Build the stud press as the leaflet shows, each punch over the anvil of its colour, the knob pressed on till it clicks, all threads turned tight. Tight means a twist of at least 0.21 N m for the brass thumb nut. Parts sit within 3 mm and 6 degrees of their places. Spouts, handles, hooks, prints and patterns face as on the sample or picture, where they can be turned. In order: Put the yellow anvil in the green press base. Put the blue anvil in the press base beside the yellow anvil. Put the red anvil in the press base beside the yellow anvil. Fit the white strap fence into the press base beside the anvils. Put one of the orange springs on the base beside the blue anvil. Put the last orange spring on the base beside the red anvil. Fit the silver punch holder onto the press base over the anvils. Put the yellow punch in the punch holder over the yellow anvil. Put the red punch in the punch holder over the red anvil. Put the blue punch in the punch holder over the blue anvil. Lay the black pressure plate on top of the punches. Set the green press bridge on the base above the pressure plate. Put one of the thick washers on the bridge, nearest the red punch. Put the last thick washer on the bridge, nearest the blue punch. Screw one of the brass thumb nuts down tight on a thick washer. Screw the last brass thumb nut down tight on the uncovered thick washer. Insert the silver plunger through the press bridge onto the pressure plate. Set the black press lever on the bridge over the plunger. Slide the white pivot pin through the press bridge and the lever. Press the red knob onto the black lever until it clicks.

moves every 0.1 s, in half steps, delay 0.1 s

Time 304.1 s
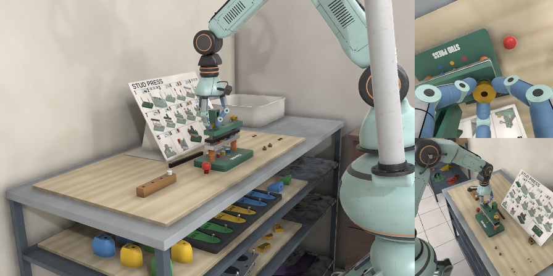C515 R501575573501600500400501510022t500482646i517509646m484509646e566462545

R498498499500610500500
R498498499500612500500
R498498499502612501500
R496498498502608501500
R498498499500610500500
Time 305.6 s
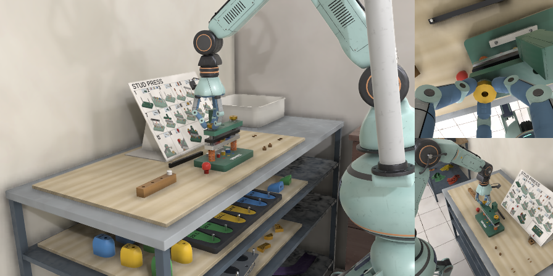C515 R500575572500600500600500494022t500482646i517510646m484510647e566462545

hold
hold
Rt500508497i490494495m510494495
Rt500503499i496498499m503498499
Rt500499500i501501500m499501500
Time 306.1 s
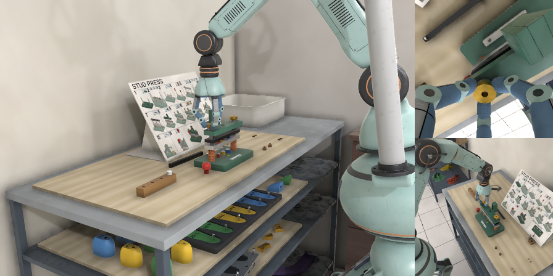C515 R500575572501600500599499483022t500482647i517510646m484509647e566462545

Rt500497500i503502500m497502500
Rt500495500i504502500m496502500
hold
Ri501500500
Rm499501500
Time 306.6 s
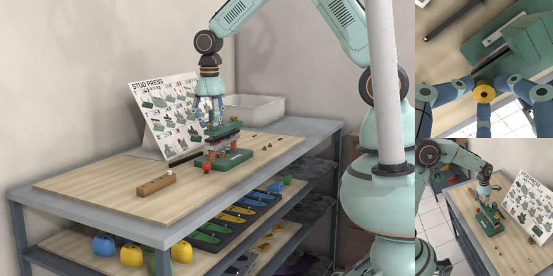C515 R501575573501600500599499484032t500476647i521512647m479512647e567461545

Rt500499500i500501500
R501500498500502500500
R501502498500494500500m500500499
R498502499500454500500
R500500500498412499500
R500500500498394499500
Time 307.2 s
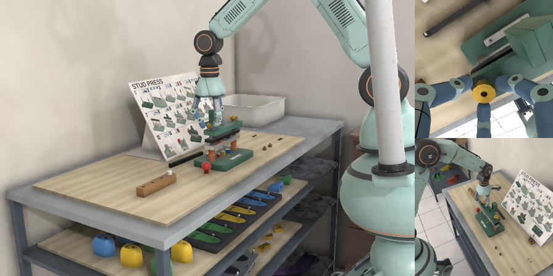C515 R500575572501600500600499507033t500475647i521513647m479512646e566462545

R500500500500390500500
R500500500500390500500
R500500500499390502500
R500500500499388502500
R500500500500388500500
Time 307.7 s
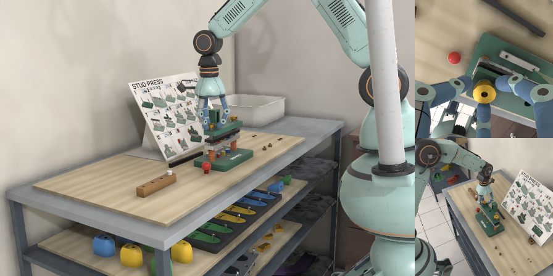C515 R501575572501600500544500590033t500475647i521513647m479512646e566462545

R500500500500390500500
R500500500500388500500
R500500500500390500500
R500500500500392500500
R500500500500390500500
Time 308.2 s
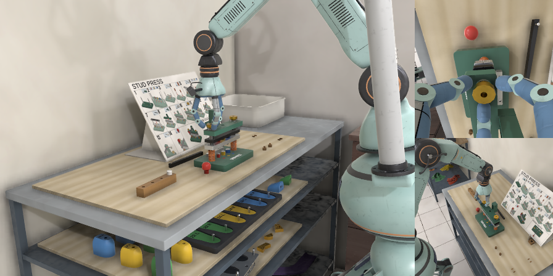C515 R501575572501600500436500577033t500475647i521513647m479512646e566462545

R500500500500390500500
R500500500500390500500
R500500500500390500500
R500500500500390500500
R500500500500390500500
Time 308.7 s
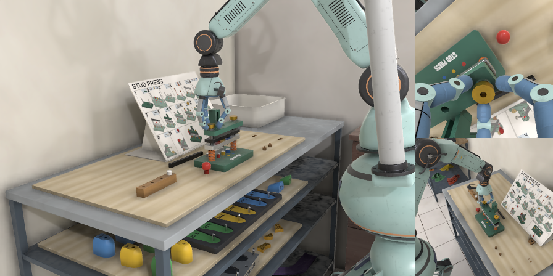C515 R501575572501600500401501483033t500475647i521513647m479512646e567461545

R499500502500390500500
R500500500500388500500
R500500500500388500500
R500500500500390500500
R500500500500392500500
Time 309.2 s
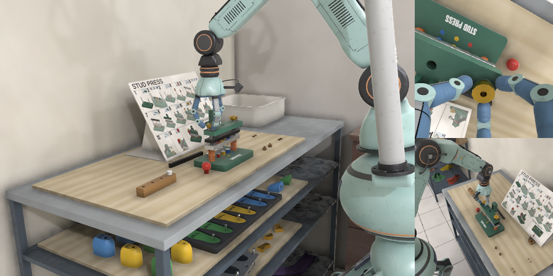C515 R501575572501600500465500406033t500475647i521513647m479512646e566462545

R500500500500388500500
R500500500500388500500
R500500500500390500500
R500500500500390500500
R500500500500400500500
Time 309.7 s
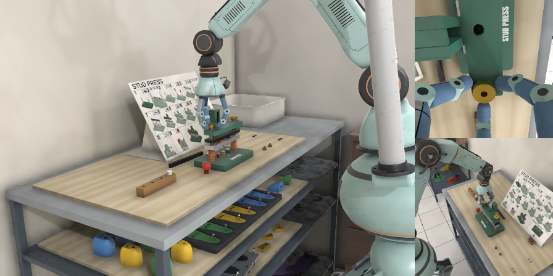C515 R501575572501600500555499417033t500475647i521513647m479512646e566462545

R500500500500436500500
hold
hold
hold
Rt500506500i496497500m504498500
hold
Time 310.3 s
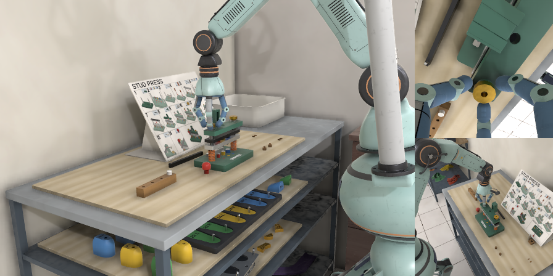C515 R501575572501600500583499444033t500476647i521513647m479512646e566462545

Rt500506500i496497500
Ri498499500m504498500
Rt500501499i500500499m504498500
Rt500503499i498498499m501499500
Rt500509496i490494495m507495496
Rt500514494i484491492m513492492
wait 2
R500500500500524500500
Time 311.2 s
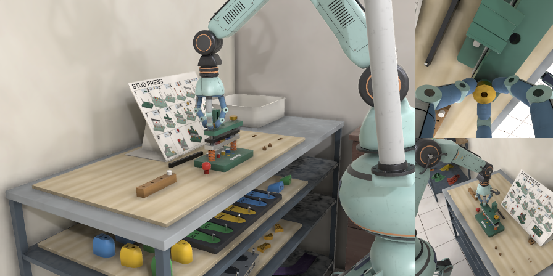C515 R501575573501600500582499443022t500482647i517510646m484510646e566462545

R500500500500568500500
R500498500500600500500
R501498498500610500500i485491493m513491493
R501500498500610500500t500514493i483490491m515490491
R500500500500610500500t500516492i481489490m516489490
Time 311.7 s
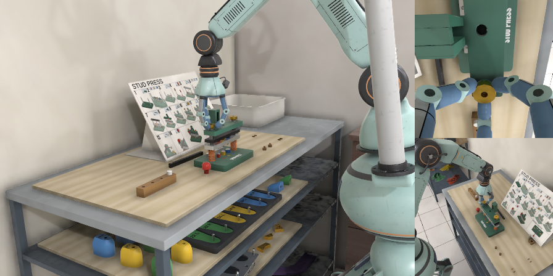C515 R501575573501600500511500401022t500482647i517510646m484510646e566462545

R498498499500610500500i480489489m517489490
R498498499500612500500t500516492
R498498499500610500500
R498498499500610500500
R498498499500610500500
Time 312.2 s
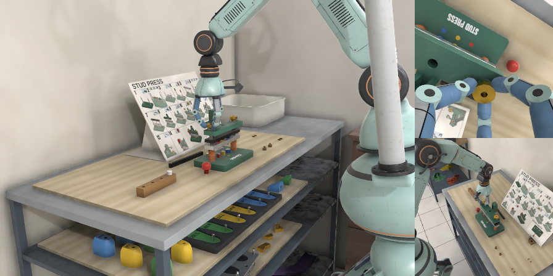C515 R501576573501600500419501441021t500482647i517509646m484510646e566462545

R498498499500608500500
R498498499500610500500
R498498499500612500500
R498498499500610500500
R498498499500612500500
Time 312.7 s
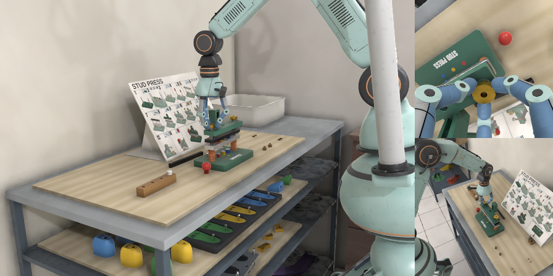C515 R501576572501600500408501540021t500482647i517509646m484510646e566462545

R500498500500610500500i481490489m517488489
R500498500500612500500
R500498500500612500500
R500498500500610500500
R500498500500610500500
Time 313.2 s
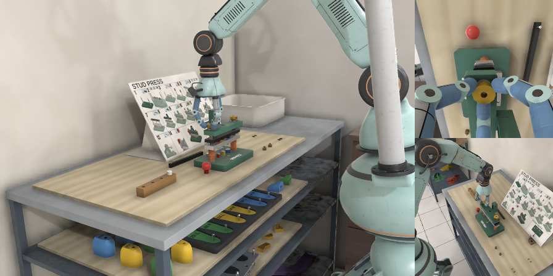C515 R501576572501600500478501598021t500482647i516510646m484509646e566462545

R500498500500610500500
R500498500500612500500
R500498500501610498500
R500498500501608498500
R500498500500610500500
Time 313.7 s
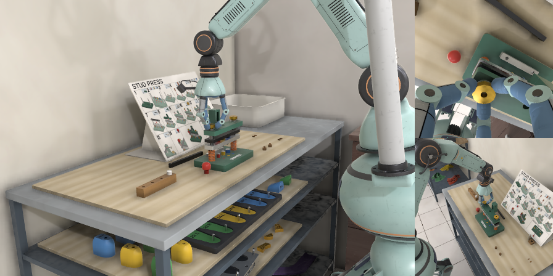C515 R500576572501600500580499560021t500482646i516510646m484509646e566462546

R500498500500610500500
R500498500500612500500
R501498498500586500500
R501498498500540500500
R500498500501510498500
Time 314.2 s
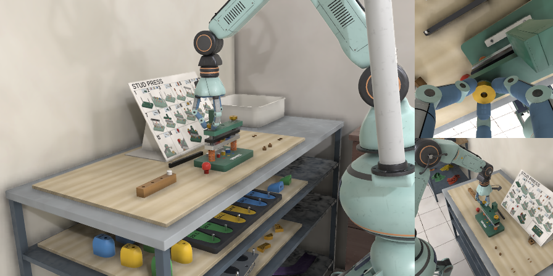C515 R501576573500600499599499485021t500482647i516510646m484509646e566462546

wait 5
R501496498
hold
hold
Rt500512494i486492493m514491492
Rt500504498i495497498m505497498
Rt500499500i501500500m499501500
Rt500497500i502502500m497502500
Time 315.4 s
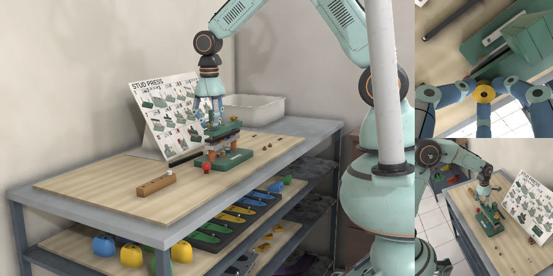C515 R501575572501600500599499483024t500481647i518510647m483510646e566462545

Rt500496500i503502500m496502500
R500498500
Rt500497500m499501500
Rm499501500
Ri501500500
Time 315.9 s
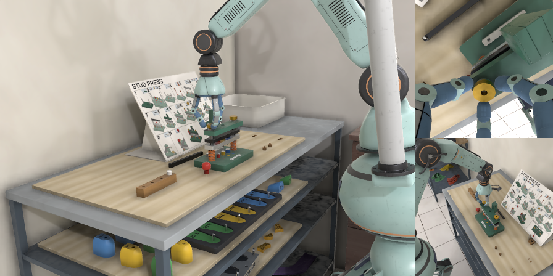C515 R501575572501600500599499483032t500476647i521512647m479512646e566462545

R500502500
R500502500501494503500
R500502500501456503500
R500500500500416500500
R500500500500398500500
R500500500500398500500
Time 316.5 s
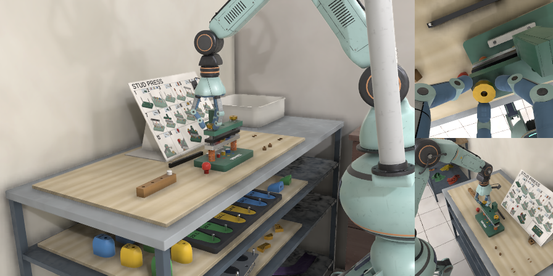C515 R501575572500600500597500526033t500476647i521512647m479512646e567461545

R500500500500396500500
R500500500500394500500
R500500500500396500500
R500500500500396500500
R500500500500396500500
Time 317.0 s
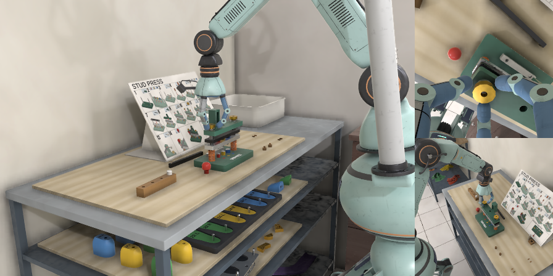C515 R501575572500600500532500595033t500476647i521512647m479512646e567461545

R500500500500394500500
R500500500500396500500
R500500500500394500500
R500500500500394500500
R500500500500394500500
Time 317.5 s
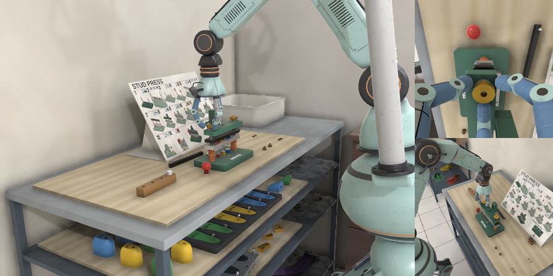C515 R501575572500600500437500578033t500476647i521512647m479512646e567461545

R500500500500398500500
R500500500500404500500
R500500500500438500500
hold
hold
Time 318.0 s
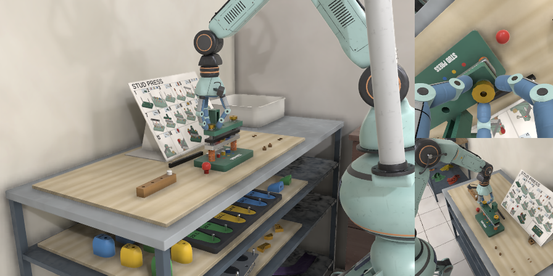C515 R501575572501600500401501513033t500476647i521512647m479512646e566462545

hold
hold
hold
R500502500
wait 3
Rt500506500i495497500m504498501
hold
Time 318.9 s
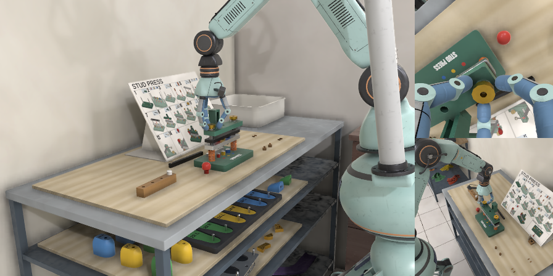C515 R501576572501600500401501513031t500477647i521512647m479512646e566462545

Rt500506500m504497500
Rt500501500i495497500m505497500
Rt500502499i498499499m502499499
Rt500508496i491495495m509495495
Rt500514494i484491491m516491491
Rt500518492i479488488m520488488
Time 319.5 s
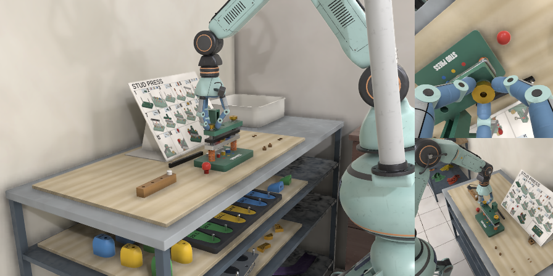C515 R501576572501600500401501513021t500482646i516509646m484510646e566462545

Rt500517492i480489488
Rt500516492
R499498502500516500500
R499498502500546500500
R499498502500566500500
R499498502500572500500
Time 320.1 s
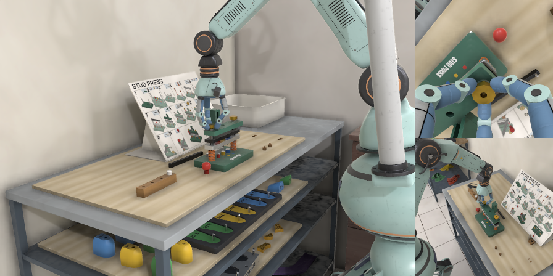C515 R501576572501600500412501548021t500482646i517508646m484510646e566462545

R499498502500574500500
R500498500500574500500i479492489m518487489
R500498500500558500500
R500498500500528500500
hold
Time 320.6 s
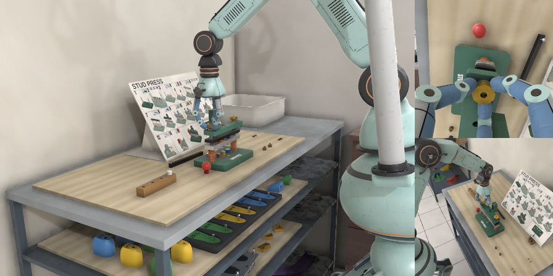C515 R501576572501600500443501582021t500482646i517508646m484510646e566462546

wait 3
Rm518486488
hold
R500496500
hold
Ri478493488m517485488
hold
R500498500502516501500
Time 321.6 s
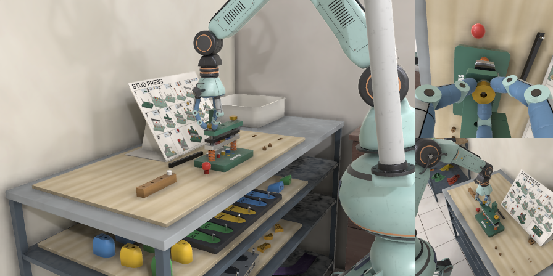C515 R500576572501600500445501583021t500482646i516509646m484510646e566462545

R502498501500546500500
R502496501500566500500
R500496500500572500500
R500496500500558500500
R502498501500528500500
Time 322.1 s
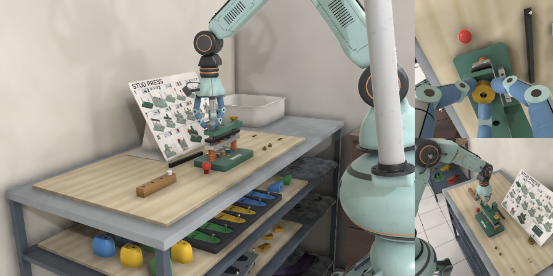C515 R501576573501600500494500600021t500482646i515510646m485512646e566462545

R500498500i481491489m515483489
hold
hold
R500498500500546500500
R500498500500582500500i481490489m514482489
R500498500500560500500
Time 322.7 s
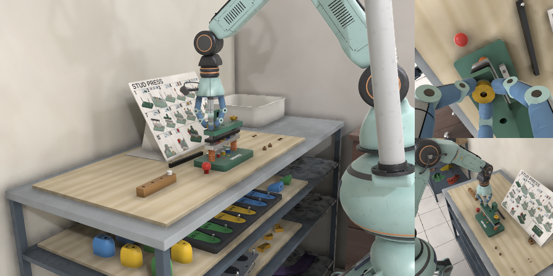C515 R501576573500600500517500599021t500482647i515509646m486512646e566462545

Ri480492489m513480489
R500496500500506500500
Rm512478489
hold
Rt500513494i484495492m511486492
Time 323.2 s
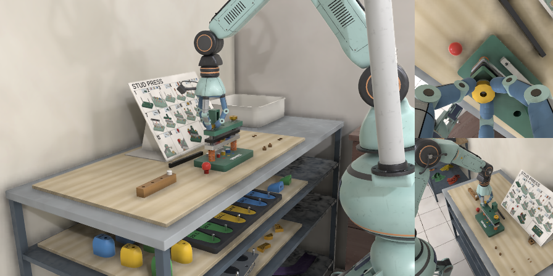C515 R501576573500600500534500594022t500480647i517508646m486513646e567462545

R498498499t500504498i494498498m503494498
Rt500499500i501501500m499501500
Rt500497500i503502500m497501500
Rt500495500i504503500m496501500
Rt500493500i507505500m492501500
Ri505504500m491500500
Rt500497500m494499500
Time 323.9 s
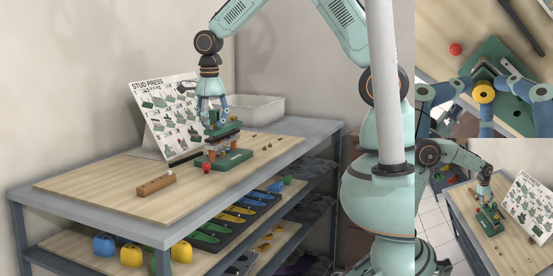C515 R500575573500600500534500594038t500473647i523513646m477515647e566462545

Rm498499500
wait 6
R500502500
hold
hold
hold
Rt500506500i496498500m504497500
hold
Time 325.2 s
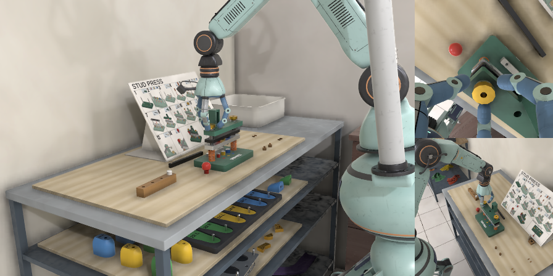C515 R500576573500600500534500594037t500473647i523513646m477514647e566462545

R500498500501500498500t500506500m504497500
Rt500506500i496498500m504497500
Rt500506500i496498500m504498500
R502500501500504500500t500501499i496498500m504498500
R501500503500530500500t500500499i496498500m500500499
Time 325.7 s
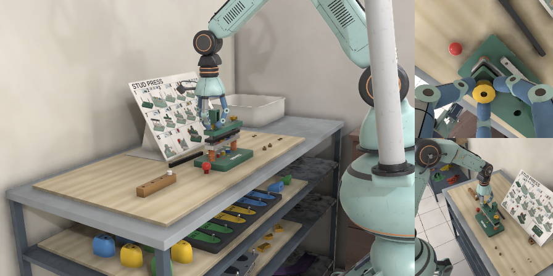C515 R501575572501600500535499594025t500480648i518510647m482511647e566462545

R499500502500558500500t500506498i497498499m504497498
R500500500500570500500t500514495i489494494m512492494
R500500500500566500500t500519492i483491490m519489490
R502500501502542501500t500516493i483493491m516488491
R502500501502516501500t500517492i480494489m517485489
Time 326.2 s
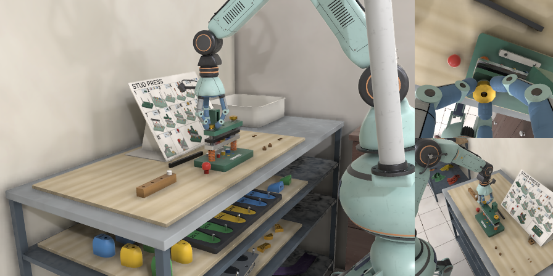C515 R500575572501600500578499563021t500483647i518506646m486512646e566462545

Rt500518491i477494488m517482488
Rt500520490i474494486m519481486
R501500503500506500500m519480486
R501500503500542500500i474495486
R502500501500572500500m518479486
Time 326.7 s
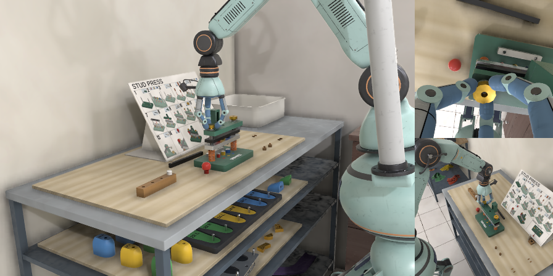C515 R500576573501600500586499551021t500483647i518504645m486513646e566462545

R502500501500554500500i473498486m517477486
Ri472500486m516475486
hold
R502498501501502498500i471501486m515473485
hold
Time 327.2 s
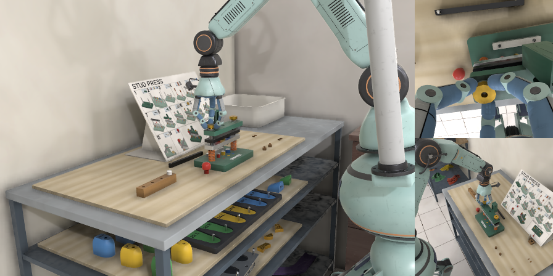C515 R500576573501600500596499529021t500482647i518504645m487514646e566462545

Rt501520489i471502486m514472485
Rt501516492i477498489m514479488
Rt500505498i492499498m505493498
Rt500499500i501500500m499501500
Rt500497500i503502500m497502500
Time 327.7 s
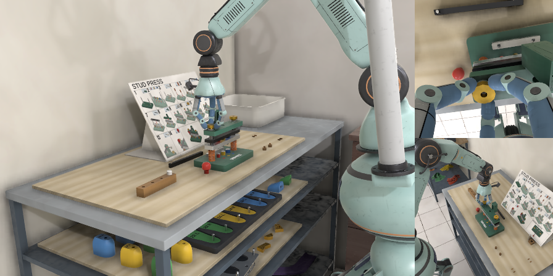C515 R501575573501600500596499529024t500480647i520504646m486515646e566462545

Rt500496500i504503500m495502500
Rt500492499i506508500m490501500
Rt500492499i503507500m493499500
Rt500496499m495498500
Ri500503500
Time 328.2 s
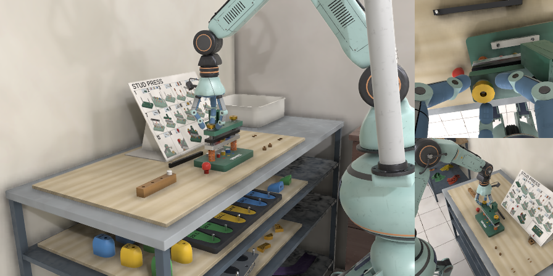C515 R501575573501600500596499529039t500472646i524511646m478515646e566462545

Ri500503501
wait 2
R500484500t500504500i496498500m503497500
R501464503i495498500
R503446508502500501500t500504501i495497500
R503434520501498503500t500504501i496498500m503498501
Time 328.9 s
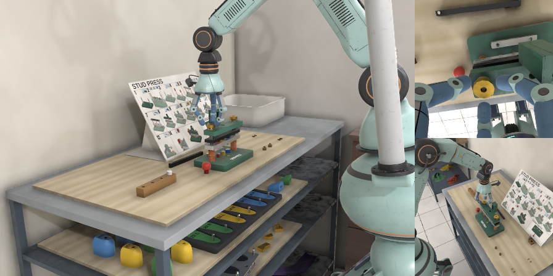C515 R501568573501600501596499529031t500476646i520512647m480512646e569459544

R506436546501496503500t500504500i497498500m503498500
R511450571503496504500t500505498i493496497m506497498
R512474590504496505500t500501499i499499499m501499499
R514498595505496503500t500507497i492495496m508495496
R515516598505494503500t500511495i487493493m513492493
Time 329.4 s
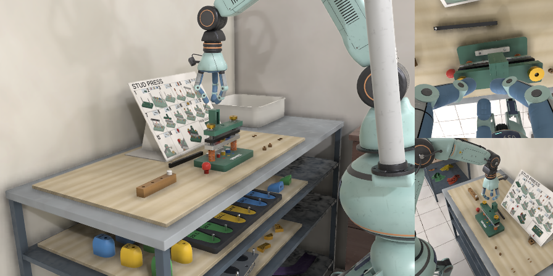C515 R503558590497600503595501532021t500481646i515508645m484509645e573459548

R514526595505494503500t500516492i481489488m519489488
R514532595507494504500t500495503i507504504m494504504
R514536590509494505500
R512540590509494505500
R512544590510494503500m495503502
